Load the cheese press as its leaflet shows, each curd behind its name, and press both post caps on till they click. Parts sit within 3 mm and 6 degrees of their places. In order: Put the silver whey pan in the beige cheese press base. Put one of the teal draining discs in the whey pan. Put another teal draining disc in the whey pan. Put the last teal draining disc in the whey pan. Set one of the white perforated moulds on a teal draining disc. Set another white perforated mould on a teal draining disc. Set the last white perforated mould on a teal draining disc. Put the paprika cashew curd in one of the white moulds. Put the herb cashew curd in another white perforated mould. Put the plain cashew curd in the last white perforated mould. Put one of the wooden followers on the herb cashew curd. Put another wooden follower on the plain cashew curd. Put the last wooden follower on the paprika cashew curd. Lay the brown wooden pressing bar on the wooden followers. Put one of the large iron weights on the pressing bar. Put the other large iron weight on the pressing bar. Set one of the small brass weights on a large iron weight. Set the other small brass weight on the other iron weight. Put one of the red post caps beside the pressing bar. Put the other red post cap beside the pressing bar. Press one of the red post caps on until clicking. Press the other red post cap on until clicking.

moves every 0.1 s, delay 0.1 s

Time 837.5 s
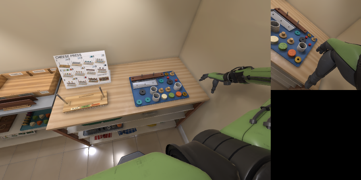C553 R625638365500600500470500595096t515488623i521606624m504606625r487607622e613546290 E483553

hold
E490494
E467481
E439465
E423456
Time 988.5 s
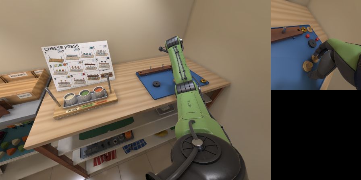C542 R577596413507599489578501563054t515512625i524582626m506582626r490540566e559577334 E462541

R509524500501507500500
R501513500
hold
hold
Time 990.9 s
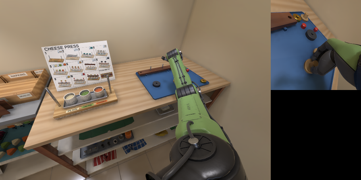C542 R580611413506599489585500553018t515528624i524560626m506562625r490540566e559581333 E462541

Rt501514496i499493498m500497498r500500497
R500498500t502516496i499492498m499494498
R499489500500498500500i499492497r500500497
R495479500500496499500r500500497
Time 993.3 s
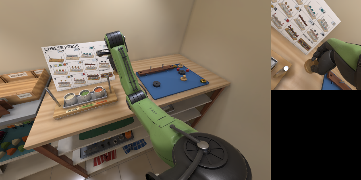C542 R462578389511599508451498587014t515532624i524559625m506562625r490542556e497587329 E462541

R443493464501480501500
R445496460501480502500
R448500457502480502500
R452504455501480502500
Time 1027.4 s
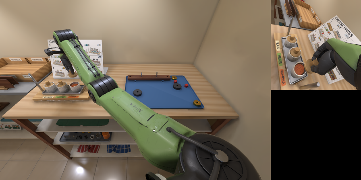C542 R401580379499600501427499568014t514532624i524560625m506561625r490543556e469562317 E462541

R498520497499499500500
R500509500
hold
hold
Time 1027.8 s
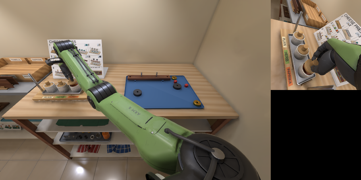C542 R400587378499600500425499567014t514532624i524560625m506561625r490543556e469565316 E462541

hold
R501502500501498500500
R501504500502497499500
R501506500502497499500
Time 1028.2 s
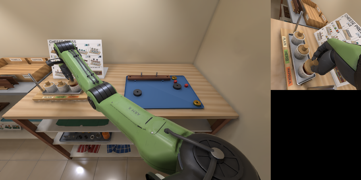C542 R400588378500600502424499565014t514532624i524560625m506561625r490543556e469567316 E462541

R500506500
R500508500501499500500
R500508500
R500509500
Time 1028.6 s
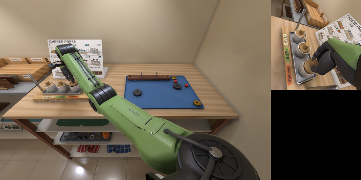C542 R400591378500600503423498564014t514532624i524560625m506561625r490543556e469570316 E462541

R500507500
R500505500
hold
hold
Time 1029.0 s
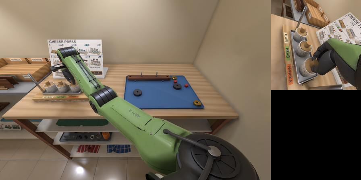C542 R400594378500600503423498564014t514532624i524560625m506561625r490543556e470571316 E462541

hold
Rt501506498i499496499m500496498
Rt500501500i500499500m500499500
R500499500t500499500i500502500m500502500
Rt500498500i500503500m500503500
Rt500497500i500504500m500504500
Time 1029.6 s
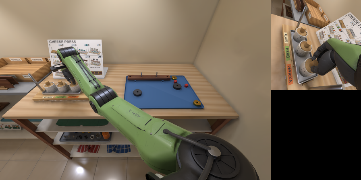C542 R400593378500600503423498564018t514530624i524562625m506563625r490543556e470571316 E462541

Rt500492500i500508500m500508500r500499502
Rt500485500i500516500m500515500r500499505
Rt501481500i500520500m500520500r500499505
Rr500499506
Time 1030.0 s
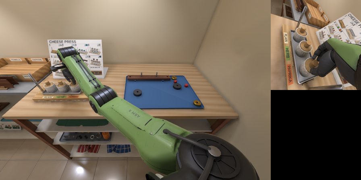C542 R400593378500600503423498564042t514518624i524575626m506575626r490542559e470571316 E462541

Rr500499505
Rm500502500r500499504
hold
Rr500500501
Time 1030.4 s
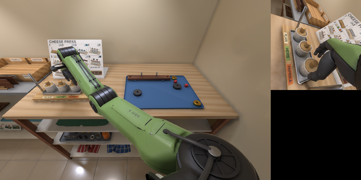C542 R400593378500600503423498564064t515507624i524586625m506586625r490540566e470571316 E462541

Rr500500501
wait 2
R500496500
R500488500
R501481505500502501500
R504478515501506503500
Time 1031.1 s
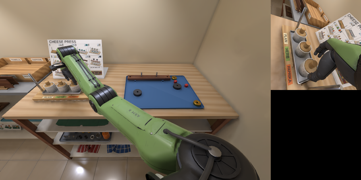C542 R400590378500600503423498564064t515507624i524586625m506586625r490540566e469568316 E462541

R507482526503508506500
R509490534504509507500
R509497533504508507500
R507499526503506506500
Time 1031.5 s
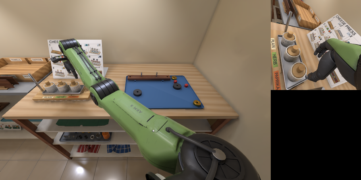C542 R403584390493599507431490572064t515507624i524586625m506586625r490540566e473562321 E462541

R504500515503504504500
R502500506
hold
hold
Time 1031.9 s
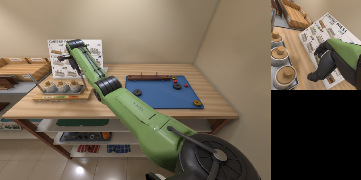C542 R404584395488599511436484575064t515507624i524586625m506586625r490540566e474563322 E462541

B500500499
B500500491
B500500477
R502499501 B500500459
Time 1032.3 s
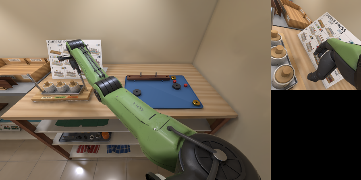C542 R404584395489599511435484575064t515507624i524586625m506586625r490540566e474563322 E462541

B500500445
R502499501 B500500435
R501500500 B500500429
B500500428
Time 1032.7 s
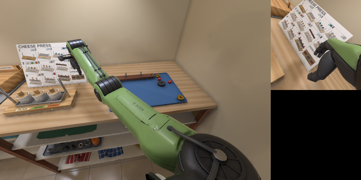C542 R405584396489599511436484575064t515507624i524586625m506586625r490540566e474563322 E462541

B500500431
B500500439
B500500450
R499500499 B500500465
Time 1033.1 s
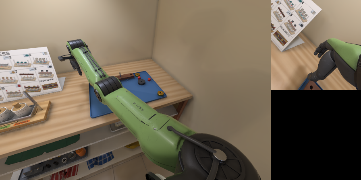C542 R405584395489599511436484575064t515507624i524586625m506586625r490540566e474563322 E462541

R498500499 B500500481
hold
R498500499
R499500500
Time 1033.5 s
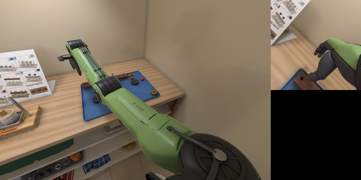C542 R404584395488599511435484575064t515507624i524586625m506586625r490540566e474563322 E462541

hold
hold
hold
R509504504499502499500
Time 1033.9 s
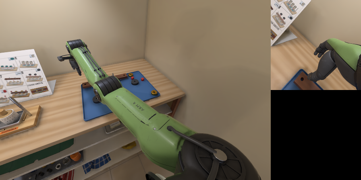C542 R404584395488599511435484575064t515507624i524586625m506586625r490540566e474562322 E462541

R519509509498504498500
R534516516496506497500
R544520520495508496500
R553524522494511495500
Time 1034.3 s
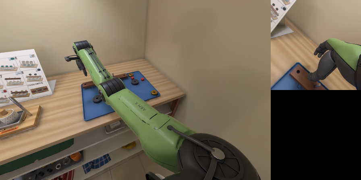C542 R417590401493600507441491580064t515507624i524586625m506586625r490540566e479567325 E462541

R555525522495512496500
R553526521496512496500
R547527518496511497500
R531525512498507498500
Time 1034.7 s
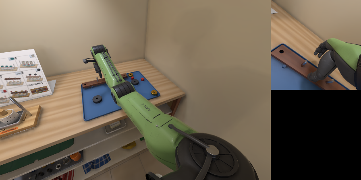C542 R438601409499600501455499589064t515507624i524586625m506586625r490540566e489575329 E462541

R514523505499503499500
R503513501
R501505499
hold
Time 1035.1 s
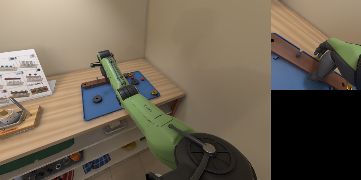C542 R442607410500600500458500591064t515507624i524586625m506586625r490540566e491579330 E462541

hold
R500506501
R500512501
R500516500500501500500
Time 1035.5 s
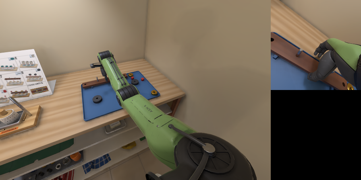C542 R442609411500600500458500591064t515507624i524586625m506586625r490540566e491580329 E462541

R500514500
R500509500
hold
hold
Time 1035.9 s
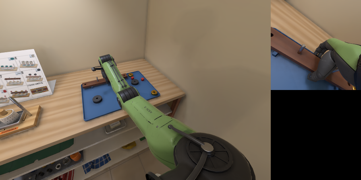C542 R442613411500600500459500591064t515507624i524586625m506586625r490540566e492582329 E462541

hold
Rt500506500i500495500m500495500
hold
Rt500505500i500495500m500495500
Rt500504500i500495500m500495500
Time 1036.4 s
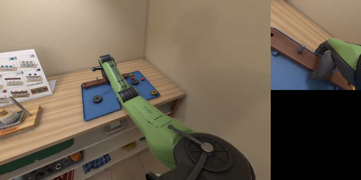C542 R442613411500600500459500591054t515513624i524581625m506582626r490540566e492582329 E462541

Rt500504500i500495500m500495500
Rt500504500i500495500m500495500
Rt500499500i500499500m500495500
Rt500507500i499497500m500497499
Rt501521496i499491498m500492497r500500497
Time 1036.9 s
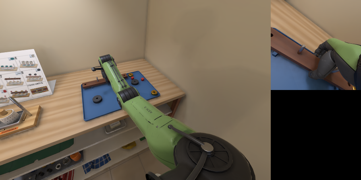C542 R442613411500600500459500591048t515514624i524577626m506576626r490540566e492582329 E462541

Rt502533492i498485497m500487496
R500494500t503534490i499483496m500484495r500500497
R501484500t503535490i498481496m500482495r500500497
R511474501501503501500t503534490r500500497
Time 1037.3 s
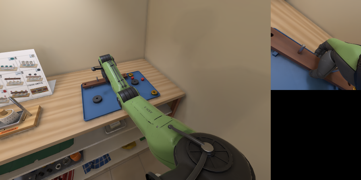C542 R442611410500600500459500591044t515517624i524576625m507576625r490540562e492581329 E462541

R528468504500508501500i498481496r500500497
R546470506499512500500r500500497
R557474508499515499500
R562482507499516499500i498482496r500501498
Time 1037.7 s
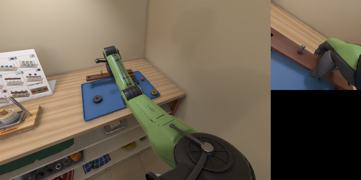C542 R459599413499600500473500596044t515517624i524576625m507576625r490540558e499582332 E462541

R564485507499518499500
R565485506499519499500
R566486505499519499500r500501499
R566487504500519499500
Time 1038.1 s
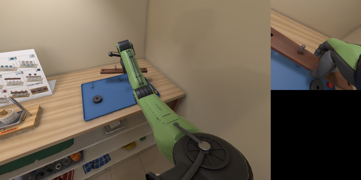C542 R485593416500600498499502600044t515517624i524576625m507576625r490542557e513584336 E462541

R565487503500520499500
R563488501500520499500r499501499
R559488500500518499500
R549491500500515499500
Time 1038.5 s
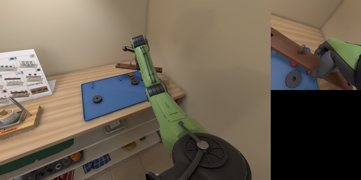C542 R511589417500600499527501596044t515517624i524576625m507576625r489543556e528582338 E462541

R536493500501511500500
R521496499501507499500
R509498498
hold
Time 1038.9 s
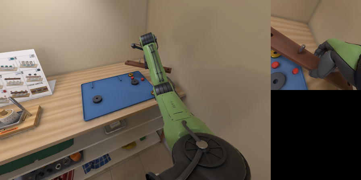C542 R522587417500600500538500593044t515517624i524576625m507576625r489543556e533582338 E462541

hold
R500499500
R500497500
R500490500e500491500
R500482499e500482500
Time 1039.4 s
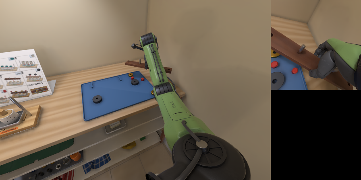C542 R522587417500600500538500593044t515517624i524576625m507576625r489543556e533580338 E462541

R500474499e500475500
R499471499e499474501
R499470500e499472502
R499473500e499474501
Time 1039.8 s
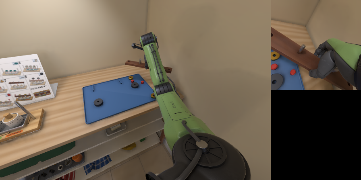C542 R522586417500600500537500593044t515517624i524576625m507576625r489543556e533580338 E462541

R500476500e500476500
R500482499e500480499
R500490499
hold
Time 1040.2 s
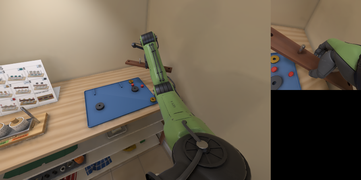C542 R522587417501600499538500593044t515517624i524576625m507576625r489543556e534581338 E462541

hold
hold
hold
hold
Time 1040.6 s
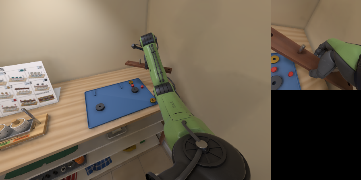C542 R522587417501600499538500593044t515517624i524576625m507576625r489543556e534582338 E462541

B500500503
B500500509
B500500518
B500500526
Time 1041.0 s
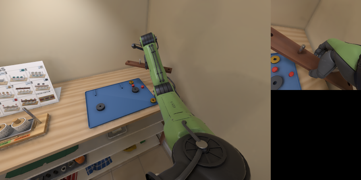C542 R522587417500600500538500593044t515517624i524576625m507576625r489543556e532582338 E462541

R498499499500500500500 B500500534
B500500541
R498499500 B500500548
B500500555
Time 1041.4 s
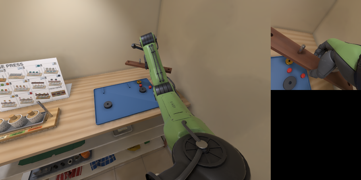C542 R521587417500600499538500593044t515517624i524576625m507576625r489543556e531582339 E462541

B500500561
R499499499 B500500566
B500500571
R499499499500500500500t504535489i499482496m498482494 B500500576
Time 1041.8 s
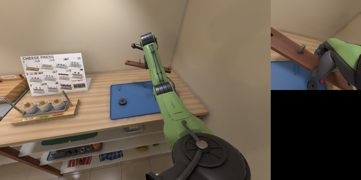C542 R521587417500600499537500593044t515517624i524576625m507576625r489543556e530582339 E462541

B500500579
B500500582
B500500585
B500500587
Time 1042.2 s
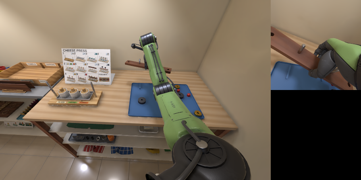C542 R521587417500600499537501593044t516517624i524576625m505576625r489543556e529581339 E462541

B500500587
R499498499 B500500587
B500500586
B500500584
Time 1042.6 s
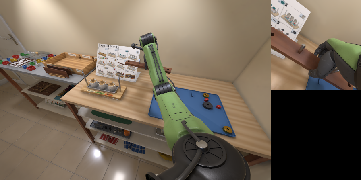C542 R521587417500600499537501593044t516517624i524576625m505576625r489543556e529581339 E462541

B500500582
B500500579
R500499499 B500500576
B500500571
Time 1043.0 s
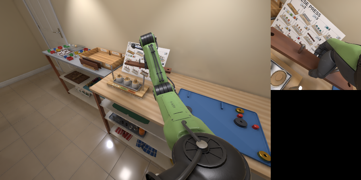C542 R521587417500600499537501593044t516517624i524576625m505576625r489543556e530582339 E462541

Rt502535490m500483495 B500500566
B500500560
R501498500 B500500553
B500500547
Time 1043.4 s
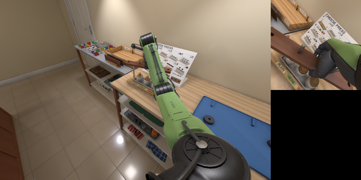C542 R521587417500600499537501593044t516517624i524576625m506576625r489543556e531582339 E462541

B500500540
R501499499 B500500532
B500500524
B500500517
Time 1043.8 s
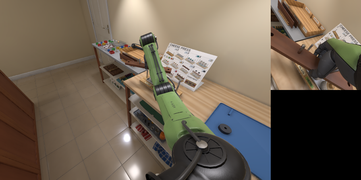C542 R521587417500600499537500593044t516517624i524576625m506576625r489543556e533582338 E462541

R501498500 B500500509
hold
hold
R501499499
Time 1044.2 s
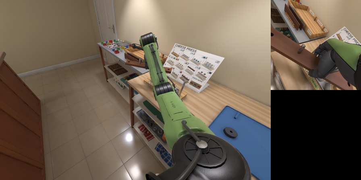C542 R522587417500600499538500593044t516517624i524576625m506576625r489543556e533581338 E462541

R500499499
hold
hold
R509499499500503500500
R519499499500507500500
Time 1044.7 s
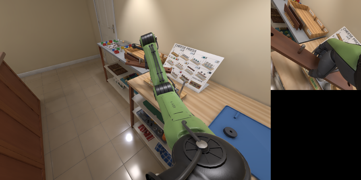C542 R523587417500600499539500592044t516517624i524576625m506576625r489543556e534581338 E462541

R532499498500512500500
R542500498500516500500
R552500497501519500500
R556501496501521500500
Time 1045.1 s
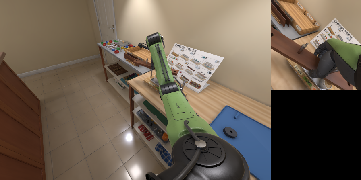C542 R539587417500600500558500582044t516517624i524576625m506576625r489543556e543580338 E462541

R553501495500520500500
R545504495500517500500
R528509496500512499500
R513512498500508499500
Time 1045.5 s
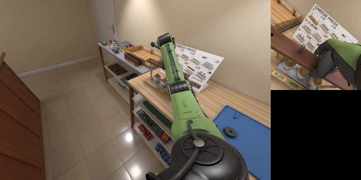C542 R557589415500600500576500565044t516517624i524576625m506576625r489543556e552579336 E462541

R504508499t501535489
hold
hold
hold
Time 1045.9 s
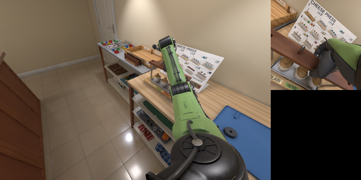C542 R559592415500600500578500563044t514517624i524576625m506576626r489543556e553579336 E462541

R499499499
hold
R498499499
Rt504535489
hold
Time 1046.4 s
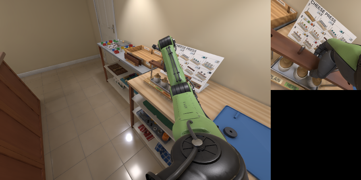C542 R558592415500600500578500563044t514517624i524576625m506576626r489543556e553580336 E462541

hold
R500501500501502501500
R500504500501503501500
R500507500
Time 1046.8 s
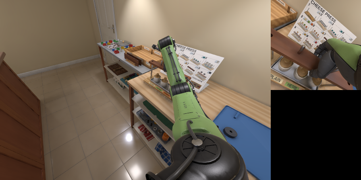C542 R558592415499600501579500562044t515517624i524576625m506576626r489543556e553580335 E462541

R500508500500501500500
R500509500
R500511499499501499500
R500514499
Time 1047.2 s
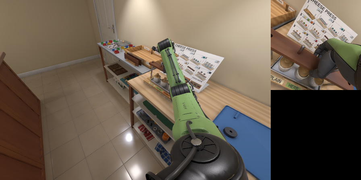C542 R558596415500600500580500560044t515517624i524576625m506576626r489543556e553582335 E462541

R499517500499500498500
R499519500
R499519500t505535489
R499517500500500499500
